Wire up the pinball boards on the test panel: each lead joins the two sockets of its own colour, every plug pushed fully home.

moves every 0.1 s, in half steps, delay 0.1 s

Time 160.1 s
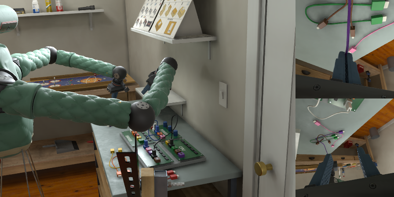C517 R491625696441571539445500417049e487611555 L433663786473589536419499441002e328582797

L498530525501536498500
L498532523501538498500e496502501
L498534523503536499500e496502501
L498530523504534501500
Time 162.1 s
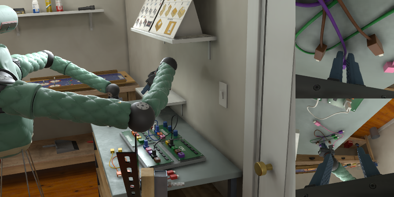C517 R490625695442571540443500418049e487612552 L433689799496588547400500490014e322587797

R473498452500510500500 L496476499
R466496441499512497500 L496460501
R462496433499514497500 L492448504502498501504
R461498431500516500500 L475448504506492502500
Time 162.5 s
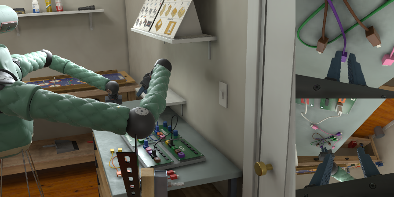C517 R483625683447572545436501423049e486613537 L432682799495588547401500490018e319586797

R462498429499516502500 L458456504511486504507
R463496431500514500500 L438472501517482506500e489496500
R464498434502514501500 L423488500521476506506e489496500
R465498437501514503500 L418504498523474506500
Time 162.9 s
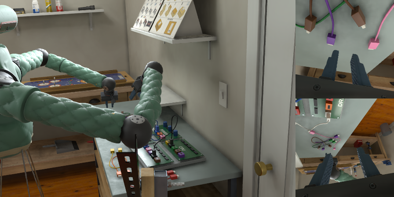C517 R476625670452572550428501430049e484614523 L422676800487583554402499479031e314584797

R471498445499512502500 L424516498523476506500
R480496461500508500500 L441520498518482504500
R487498476502504501500 L463514497512490502500
R491498488 L482506498
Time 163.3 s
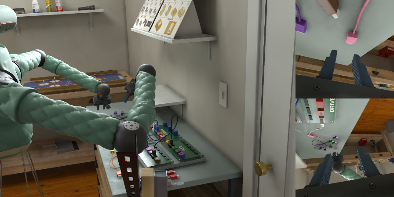C517 R470625660456571554423501437049e480614509 L407679800476574563407500464031e310586797

L494500498502498501500
hold
hold
L499494497
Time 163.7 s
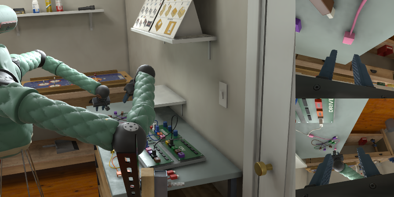C517 R470625660456571555423500437049e480614507 L406680800475573564407500463031e310586797

hold
hold
L499494497
hold
hold
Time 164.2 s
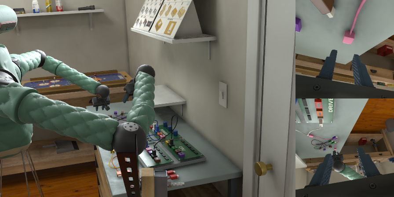C517 R470625659456571555423500437049e480614507 L406680800475573564407500463031e309586797

hold
L497506497
L498518495
L499530496
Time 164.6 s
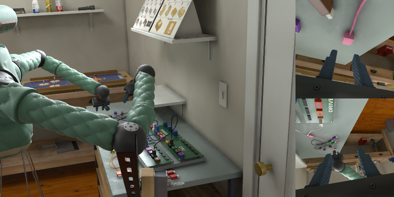C517 R470625659456571555423500437049e480614507 L406681800475573564407500463031e310586797

L499536497
L499530497
L499518497
L499508497
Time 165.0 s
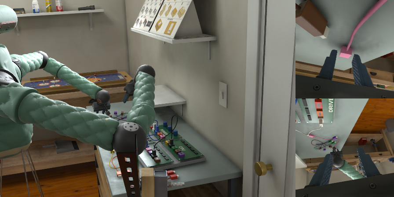C517 R470625660456571555423500437049e480614507 L406689800474573564407500463031e313588797

L499502497
L499498497
L499498497500500500469
hold
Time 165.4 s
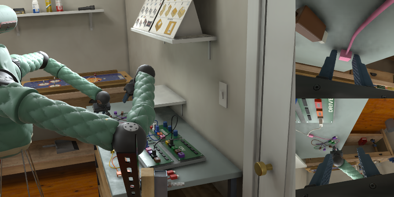C517 R470625659456571555423500437049e480614507 L406690800475573564407500463031e313589797

hold
hold
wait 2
L499494497
L499486496
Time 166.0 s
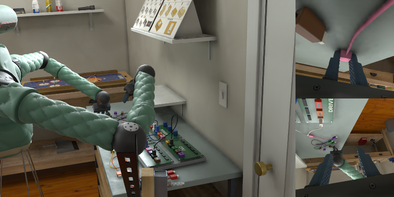C517 R470625660456571555423500437049e480614507 L406690800475573564407500463019e314589797

L505474493499498497500
L515456482499496491500
L527438472499494485500e510484502
L534428463498492482500
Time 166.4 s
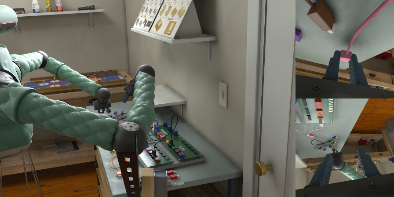C517 R470625660456571555423500437049e480614507 L410682796478575562408506460019e312587797

L540418461499490480500
L540416459497488480500
L540416459497488480500
L543414456497488478500
